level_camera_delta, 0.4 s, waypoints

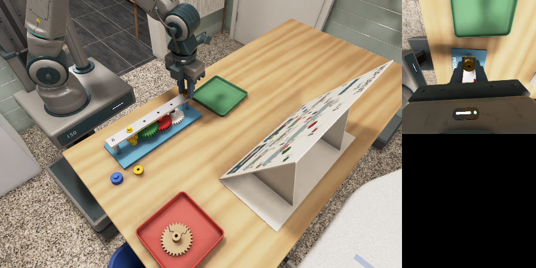R -38 531 593, 1 100 1, 79 0 -62, 25. Base. Camera 617, 1 78 63, 100 -1 0

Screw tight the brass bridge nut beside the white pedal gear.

R500502502501537501475 B500500501
